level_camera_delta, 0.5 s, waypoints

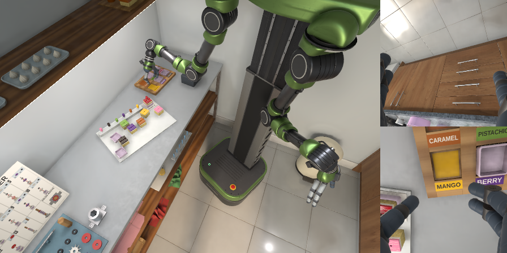R -296 1007 1153, 0 100 0, 54 0 84, 64, tips 0 -41 145, 12 39 146, -12 40 146. L 532 905 300, 9 90 -42, 84 16 52, 126, tips 0 75 145, 12 -74 147, -12 -74 147. Base. Camera 1119, -2 81 59, 100 3 0

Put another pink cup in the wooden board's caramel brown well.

R446493299500512500501t500500500i500500500m500500500 L500500500500500500500 B500500500
